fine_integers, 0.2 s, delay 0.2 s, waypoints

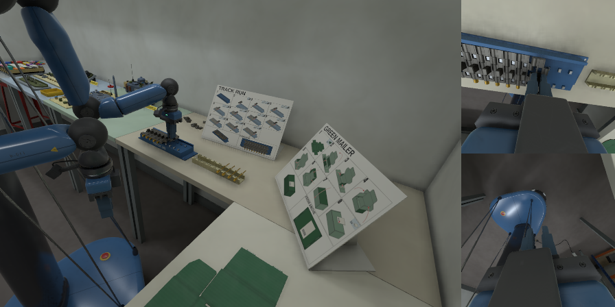R 183 -219 88, 0 0 -100, 0 -100 0, 18. L 459 217 76, 0 0 -100, 50 -87 0, 7. Base. Camera 248 -754 547, 42 76 -49, 90 -44 9
18307,-21920,8824,31397,-21,3,1820,45854,21701,7630,30335,8081,39,719,0,0,0

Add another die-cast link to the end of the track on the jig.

18352,-21859,8800,31396,-20,4,1820,45453,22030,6316,30336,8076,44,46,-3,-17,4
